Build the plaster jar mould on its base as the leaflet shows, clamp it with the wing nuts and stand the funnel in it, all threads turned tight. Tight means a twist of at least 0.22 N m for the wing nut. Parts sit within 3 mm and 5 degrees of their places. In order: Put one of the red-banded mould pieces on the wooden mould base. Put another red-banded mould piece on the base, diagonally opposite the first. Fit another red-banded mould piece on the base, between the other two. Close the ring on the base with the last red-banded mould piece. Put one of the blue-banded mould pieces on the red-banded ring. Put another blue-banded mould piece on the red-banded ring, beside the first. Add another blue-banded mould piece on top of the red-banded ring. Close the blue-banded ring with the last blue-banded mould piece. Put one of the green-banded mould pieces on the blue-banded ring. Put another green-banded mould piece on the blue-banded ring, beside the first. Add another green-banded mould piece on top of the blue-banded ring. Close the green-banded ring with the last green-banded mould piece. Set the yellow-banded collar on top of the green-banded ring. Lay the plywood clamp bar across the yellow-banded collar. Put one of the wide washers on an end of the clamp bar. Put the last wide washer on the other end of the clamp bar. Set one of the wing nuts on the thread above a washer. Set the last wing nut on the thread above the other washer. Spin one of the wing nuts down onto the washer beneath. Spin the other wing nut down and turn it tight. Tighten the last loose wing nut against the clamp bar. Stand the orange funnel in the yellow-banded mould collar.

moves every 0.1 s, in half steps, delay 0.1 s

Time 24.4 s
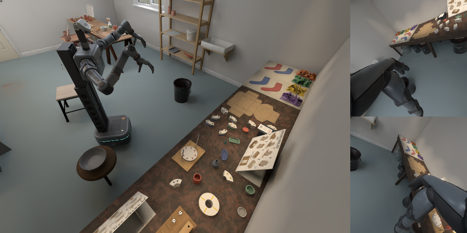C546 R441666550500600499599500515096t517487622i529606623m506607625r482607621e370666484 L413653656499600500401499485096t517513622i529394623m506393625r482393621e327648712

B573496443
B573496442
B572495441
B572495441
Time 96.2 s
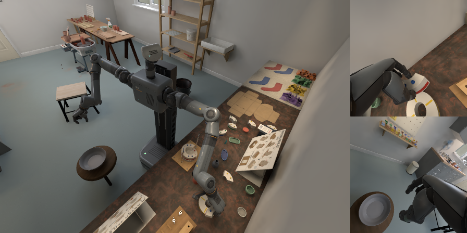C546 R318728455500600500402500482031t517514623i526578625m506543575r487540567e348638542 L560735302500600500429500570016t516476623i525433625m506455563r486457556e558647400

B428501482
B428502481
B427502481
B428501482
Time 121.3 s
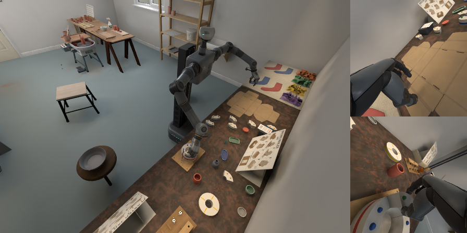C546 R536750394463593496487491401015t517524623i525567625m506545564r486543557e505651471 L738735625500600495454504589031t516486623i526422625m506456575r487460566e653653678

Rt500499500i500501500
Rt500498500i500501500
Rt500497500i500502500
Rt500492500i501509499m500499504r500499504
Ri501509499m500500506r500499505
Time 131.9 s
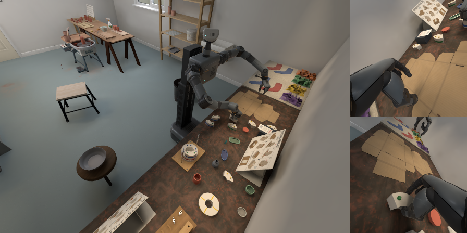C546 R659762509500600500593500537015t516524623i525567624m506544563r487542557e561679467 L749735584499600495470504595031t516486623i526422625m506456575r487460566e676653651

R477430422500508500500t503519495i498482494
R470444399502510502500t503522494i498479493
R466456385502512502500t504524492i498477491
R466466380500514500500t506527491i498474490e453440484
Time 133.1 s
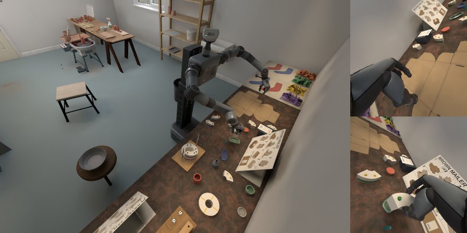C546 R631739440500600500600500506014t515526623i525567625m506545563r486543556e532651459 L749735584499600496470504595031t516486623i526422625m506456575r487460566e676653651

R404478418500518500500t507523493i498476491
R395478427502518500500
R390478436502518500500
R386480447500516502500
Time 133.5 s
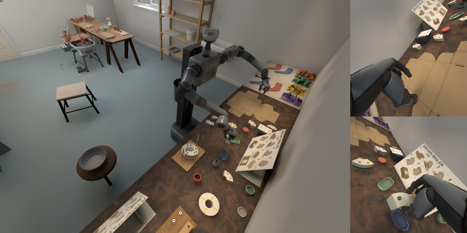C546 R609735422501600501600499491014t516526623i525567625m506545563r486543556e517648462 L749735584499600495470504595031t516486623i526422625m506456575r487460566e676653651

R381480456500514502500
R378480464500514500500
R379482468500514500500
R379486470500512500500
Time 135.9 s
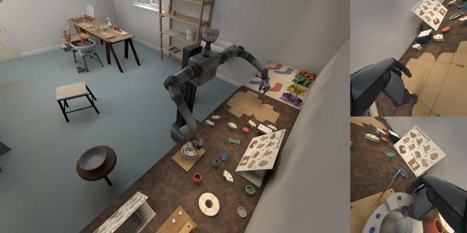C546 R548747407499600500598501481014t516526623i525567625m506545563r486543556e496643473 L749735584499600495470504595031t516486623i526422625m506456575r487460566e676653651

R497518496
R498514500
R500510500
R500506498
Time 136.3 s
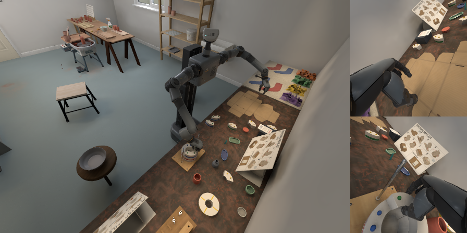C546 R548751406499600500598501481014t516526623i525567625m506545563r486543556e498646471 L749735584499600495470504595031t516486623i526422625m506456575r487460566e676653651

R498504500
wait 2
Rt503512497i499487496
R500502500t501500500i500499500
Rt500499500i500501500
Rt500499500i500501500
Rt500498500i500502500
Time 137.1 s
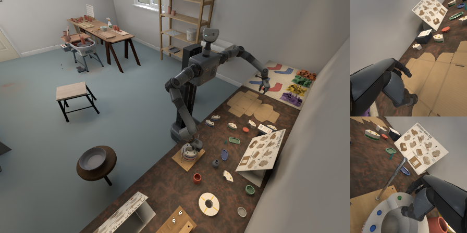C546 R548751406499600500598501481017t516524623i526569625m506545563r486543556e498647471 L749735584499600495470504595031t516486623i526422625m506456575r487460566e676653651

Rt500498500i500502500
Rt501491500i501508500m500499504r500499504
R500500500m500498507r500499505
Rm500498507r500499505
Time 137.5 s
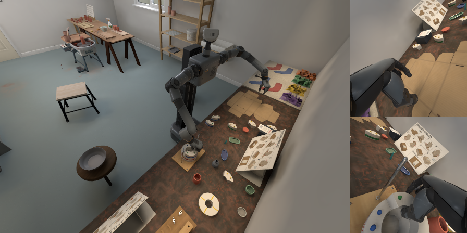C546 R547752406499600500598501481025t517518623i526575625m506544566r487542559e498647471 L749735584499600495470504595031t516486623i526422625m506456575r487460566e676653651

Ri500501500m500500506r500499505
Rm500501505r500499505
hold
R500492500m500500502
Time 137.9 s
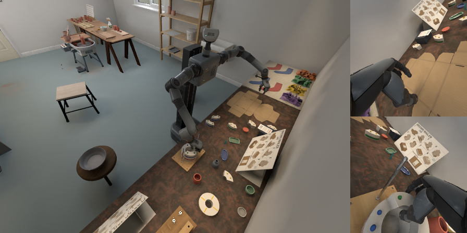C546 R547752406499600500598501481030t517514623i526578625m506544573r487541565e498647471 L749735584499600495470504595031t516486623i526422625m506456575r487460566e676653651

R500482500
R498468502
R498454502500498500500
R513450506500496500500
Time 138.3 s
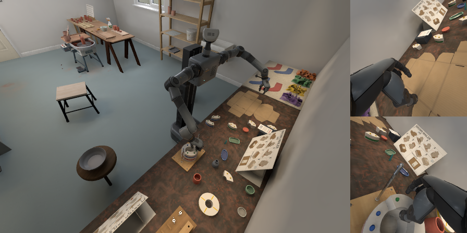C546 R547747406499600500598501481030t517514623i526578625m506544575r487541566e497645472 L749735584499600496470504595031t516486623i526422625m506456575r487460566e676653651

R532458514500490500500
R558470526502482500500t500499500i500502500r500500501
R586482537502474500500
R607494546500468500500
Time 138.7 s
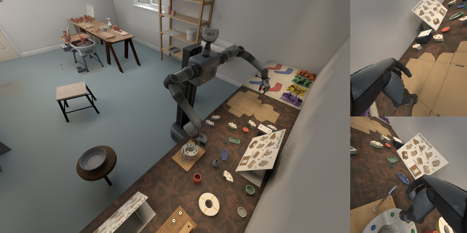C546 R557738410500600500600500491031t517514623i526579625m506544575r487541567e496641473 L749735584499600495470504595031t516486623i526422625m506456575r487460566e676653651

R616502551500460500500e541514472
R616508555500454500500
R615510557500452500500
R608514566500450500500
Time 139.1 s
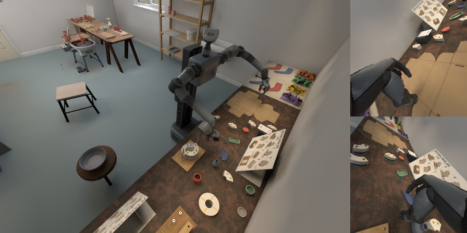C546 R582739422499600500597501523031t517514623i527579625m506544575r487541567e504645468 L749735584499600496470504595031t516486623i526422625m506456575r487460566e676653651

R603512575500446500500e567530471
R592514586500444500500e567522477
R582514598500444498500e560518484
R567514608500444500500
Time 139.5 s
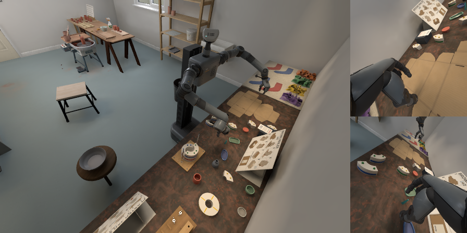C546 R602742436499600500583501556031t517514623i527579625m506544575r487541567e518651461 L749735584499600496470504595031t516486623i526422625m506456575r487460566e676653651

R552514616500446500500
R535514622500448500500
R521512626500450500500e534506495
R509514628500452500500e536506497
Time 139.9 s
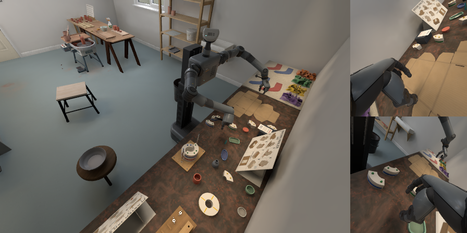C546 R615745465500600500549500587032t517514623i527579625m506544575r487541567e529655459 L749735584499600496470504595031t516486623i526422625m506456575r487460566e676653651

R497514628500456500500e530506498
R490516622500462500500
R489516614502468500500
R491518600502476500500
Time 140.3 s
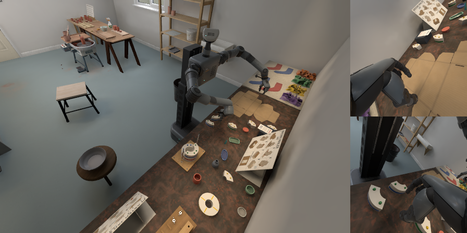C546 R614748493500600499519501598032t517514623i527579625m506544575r487541567e535657459 L749735584499600495470504595031t516486623i526422625m506456575r487460566e676653651

R493520582500486500500
R495526567500492502500
R496536557e527516502
R495540541
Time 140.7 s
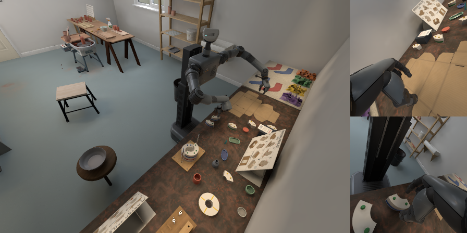C546 R613754511499600500508500600032t517514623i527579625m506544575r487541567e541661459 L749735584499600495470504595031t516486623i526422625m506456575r487460566e676653651

R498534518
R499522504
R500510500
hold
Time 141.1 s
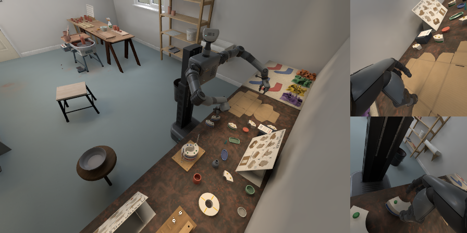C546 R613760515499600500508500600032t517514623i527579625m506544575r487541567e545665460 L749735584499600495470504595031t516486623i526422625m506456575r487460566e676653651

hold
hold
R503506495
R509518491
R509532491
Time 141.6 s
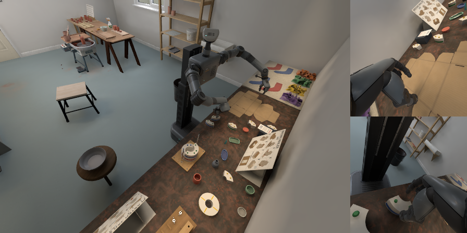C546 R613761514500600500508500600032t517514623i527579625m506544575r487541567e545665460 L749735584499600495470504595031t516486623i526422625m506456575r487460566e676653651

R507540493
R503536495
R500526500
R500514500
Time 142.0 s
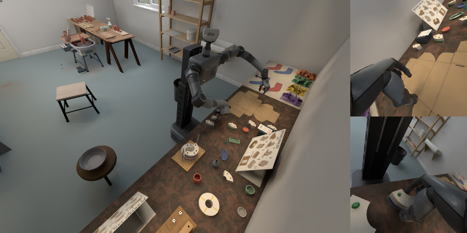C546 R615769513499600500508500600032t517514623i527579625m506544575r487541567e547671461 L749735584499600495470504595031t516486623i526422625m506456575r487460566e676653651

R500504500
hold
Rt500503500i500497500
Rt500509500i499492500
Rt500512500i499488500
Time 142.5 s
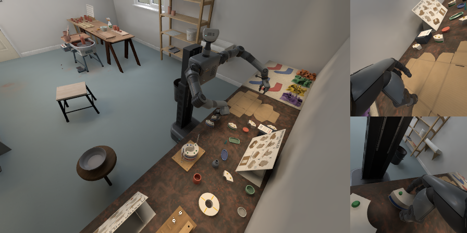C546 R615770513500600500508500600031t517514623i526579625m506544575r487541567e548672462 L749735584499600495470504595031t516486623i526422625m506456575r487460566e676653651

Rt500511500i499488500
Rt500499500i500498499
Rt501506498i500492497m500500498r500500498
Rt502518495i499482493m500500497r500500497
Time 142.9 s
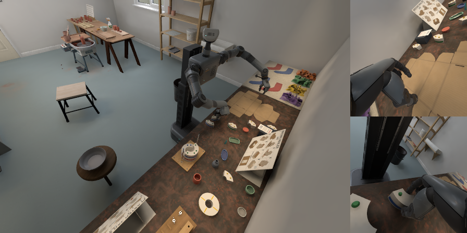C546 R615770513500600500508500600017t517522623i526569625m506544575r487541567e548672462 L749735584499600495470504595031t516486623i526422625m506456575r487460566e676653651

Rt503526492i498477491m500500497r500500497
Rt503524493i498478492m500500497r500500497
Rt504525492i498476491m500500497r500500497
Rt505525492m500500497r500500497
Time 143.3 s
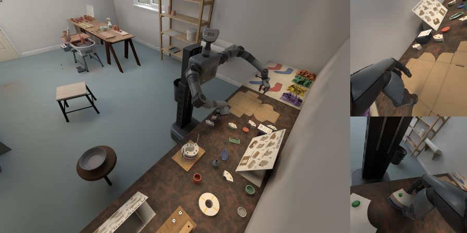C546 R615770513500600500508500600013t514525622i525567624m506544571r487541563e548672462 L749735584499600495470504595031t516486623i526422625m506456575r487460566e676653651

Rt506525492i498476491m500500497r500500497
Rt507525492m500500497r500500497
R500496500
R500486500m500500497r500501498
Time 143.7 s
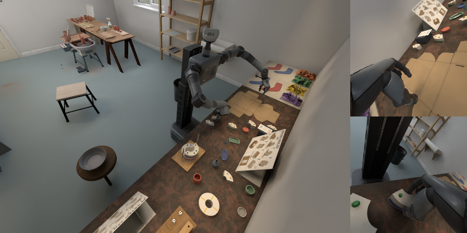C546 R615770513500600500508500600013t514526622i525567624m506544567r487541559e548672462 L749735584499600495470504595031t516486623i526422625m506456575r487460566e676653651

R500472500
R500462500500502500500e493474493
R499454494500508500500t507525492i498475491m500501498r500501499e487466492
R498444482500518500500e468460490
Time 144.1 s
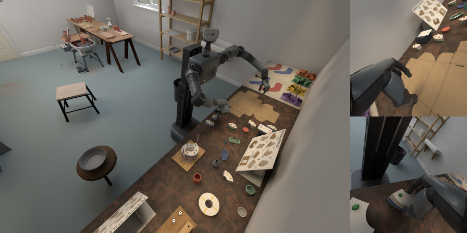C546 R615764513500600500510500600013t514526622i525567624m506544564r487542558e547668461 L749735584499600495470504595031t516486623i526422625m506456575r487460566e676653651

R495436462500530500500e450454491
R493434434500546500500e430446493
R492438410500560500500
R491448400502568500500
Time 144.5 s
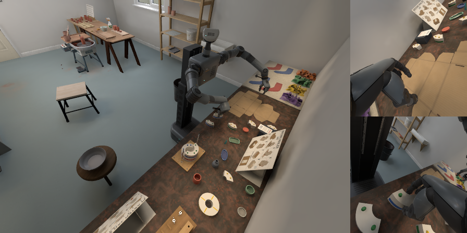C546 R614750501500600499538501593014t515525623i525567624m506545563r486542557e536658459 L749735584499600495470504595031t516486623i526422625m506456575r487460566e676653651

R490458398500572500500
R489466403500572500500
R489470405500572500500
R486472409500572500500
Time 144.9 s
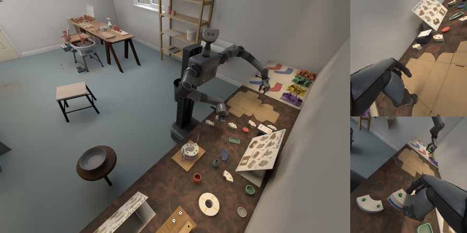C546 R611741479500600500580500559014t515525623i525567624m506545563r486542557e518648461 L749735584499600495470504595031t516486623i526422625m506456575r487460566e676653651

R482472412500572500500t508526492
R477474416500574500500
R471474419498574500500
R464472424498574500500
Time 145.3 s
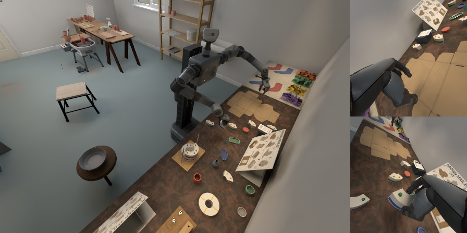C546 R607735460499600501600501508014t516525623i525567624m506545563r486542557e507643466 L749735584499600495470504595031t516486623i526422625m506456575r487460566e676653651

R458470427500574500500
R452472432500574500500
R447472437500574500500
R440470442500572498500
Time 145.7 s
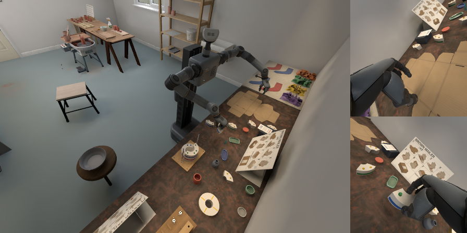C546 R597729444499600501589501454014t517525623i525567624m506545563r486542557e497641472 L749735584499600495470504595031t516486623i526422625m506456575r487460566e676653651

R432470447500572498500t505525492
R423470452500574500500
R417470457500574502500
R410470464500574500500
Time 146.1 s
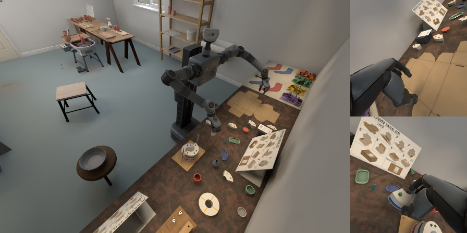C546 R582722433500600501550500414014t516525623i525567624m506545563r486542557e491636479 L749735584499600495470504595031t516486623i526422625m506456575r487460566e676653651

R403468469500572500500
R393468472502570500500
R390472477502564502500
R401478481502552502500e479482537
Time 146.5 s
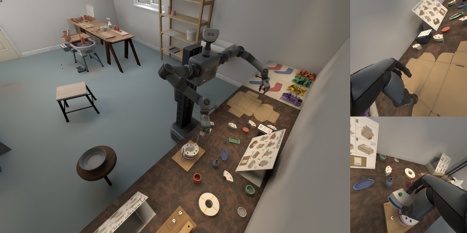C546 R563716426502600500505500400014t516525623i525567624m506545563r486542557e486629487 L749735584499600495470504595031t516486623i526422625m506456575r487460566e676653651

R415484483502538500500e481488535
R429490483500522500500
R438498486500510502500
R444510487500504502500
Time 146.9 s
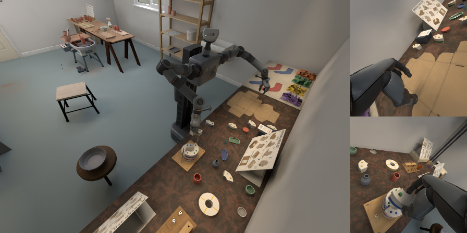C546 R542712421501600500475500403014t516525623i525567624m506545563r486542557e481625495 L749735584499600495470504595031t516486623i526422625m506456575r487460566e676653651

R450526489
R471550494
R492574497
R500586498
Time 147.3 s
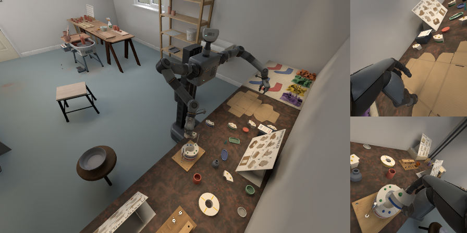C546 R533720420501600500474501404014t516525623i525567624m506545563r486542557e481624497 L749735584499600495470504595031t516486623i526422625m506456575r487460566e676653651

R502584498
R500562500
R500538502
R498516502
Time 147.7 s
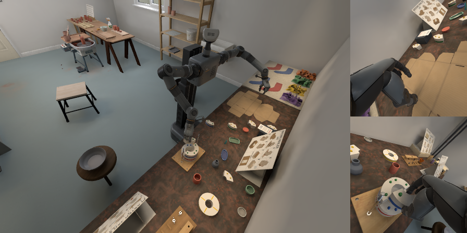C546 R533736419501600501474501403014t516525623i525567624m506545563r486542557e484630488 L749735584499600496470504595031t516486623i526422625m506456575r487460566e676653651

R500504502
hold
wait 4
R502498500
hold
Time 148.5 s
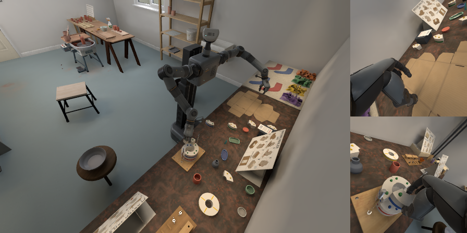C546 R533738420501600501474501404014t516525623i525567624m506545563r486542557e485631487 L749735584499600495470504595031t516486623i526422625m506456575r487460566e676653651

R500498498
hold
R500498500
R501500504500498500500
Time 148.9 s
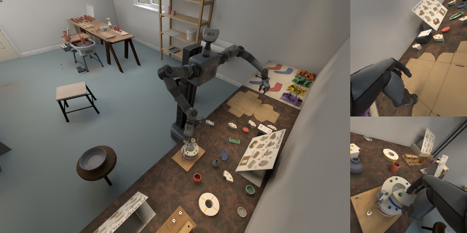C546 R533738419501600501474501404014t516525623i525567624m506545563r486542557e485631487 L749735584499600495470504595031t516486623i526422625m506456575r487460566e676653651

R501500506500490500500
R501508506500488500500
R501518504498490500500
R502528502498494500500
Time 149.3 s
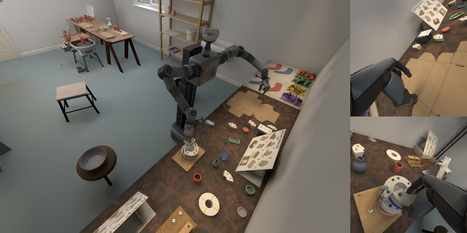C546 R534739421501600500480501402014t516525623i525567624m506545563r486542557e484631488 L749735584499600495470504595031t516486623i526422625m506456575r487460566e676653651

R500538500
R502538498
R503528495
R506518497
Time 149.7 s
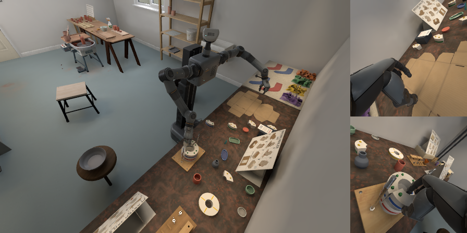C546 R534747420501600500482500402014t516525623i525567624m506545563r486542557e486634484 L749735584499600495470504595031t516486623i526422625m506456575r487460566e676653651

R504512499
R500510500
R500508500
R500506500
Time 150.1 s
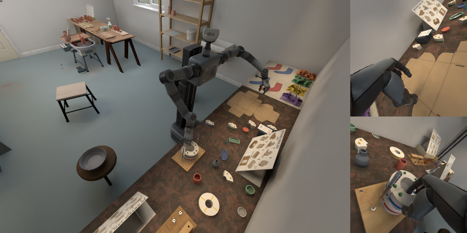C546 R535750420501600500482500402014t516525623i525567624m506545563r486542557e487637482 L749735584499600495470504595031t516486623i526422625m506456575r487460566e676653651

hold
hold
Rt505519495i498482494
Rt502507499i500494499
Rt500499500i500501500
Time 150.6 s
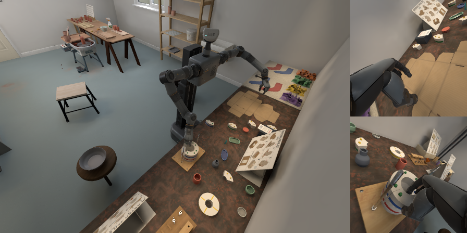C546 R535750420501600500482500402014t516525623i525567624m506545563r486542557e487637481 L749735584499600495470504595031t516486623i526422625m506456575r487460566e676653651

Rt500499500i500501500
Rt500499500i500501500
Rt500498500i500502500
Rt500494500i500505500m500500502r500499501
Rt501490500i501509500m500499506r500499505
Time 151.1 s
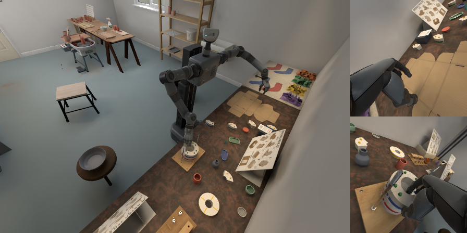C546 R535750420501600500482500402019t516522623i526570625m506545563r486542557e487637481 L749735584499600495470504595031t516486623i526422625m506456575r487460566e676653651

Rt501493500i501506500m500500506r500498506
R500500500t500497500m500500506r500499506
R500498500m500500506r500499505
R500488500
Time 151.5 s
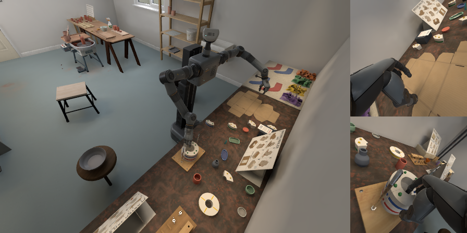C546 R535750420501600500482500402030t517514623i526577625m506544570r487540564e487637481 L749735584499600495470504595031t516486623i526422625m506456575r487460566e676653651

R500472500m500500503r500500502
R500446502
R500424502t500499500i500502500
R500426502502498500500
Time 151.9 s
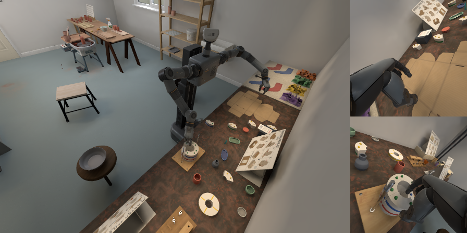C546 R535742420501600500482500402030t516514623i526577625m506544574r487540566e486633485 L749735584499600496470504595031t516486623i526422625m506456575r487460566e676653651

R505440503502496500500
R523454503502488502500
R547468506502478502500
R576484510504464501500
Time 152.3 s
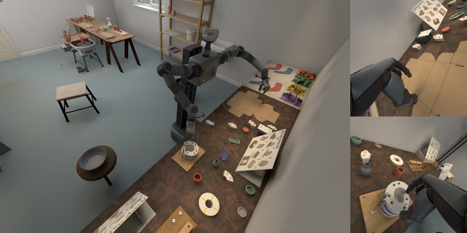C546 R538729421500600501488501401031t516514623i526579625m506544574r487540566e483627491 L749735584499600495470504595031t516486623i526422625m506456575r487460566e676653651

R599498513506452501500
R609510515506440501500
R611518517506432501500
R608520520506430503500
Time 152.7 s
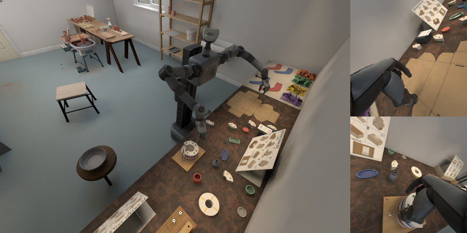C546 R560729424498600505528505404032t516514623i526579625m506544574r487540566e486631486 L749735584499600495470504595031t516486623i526422625m506456575r487460566e676653651

R600520523504430503500
R591520534505430505500
R585522545503428506500e539522462
R576522554503428506500
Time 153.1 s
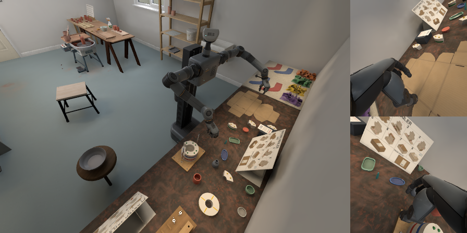C546 R581734431491599507572511432032t516514623i526579625m506544574r487540566e493639476 L749735584499600496470504595031t516486623i526422625m506456575r487460566e676653651

R567522564503430506500
R553526576501430508500
R542524585499428508500
R529524593499428508500
